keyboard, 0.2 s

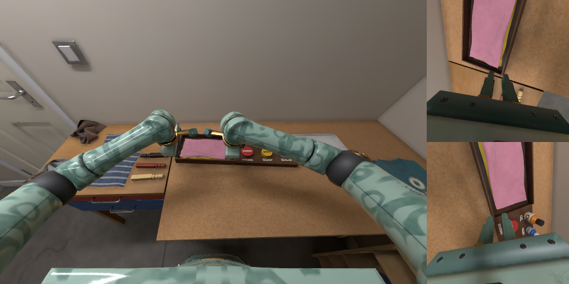R 66 466 363, 1 94 35, 4 -35 94, 18. L -147 467 372, 2 93 35, -5 35 -93, 18. Base. Head 0 49. Camera 592, 0 75 66, 100 0 0

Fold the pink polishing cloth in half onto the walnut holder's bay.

R> s1 z40 L> s1 z40
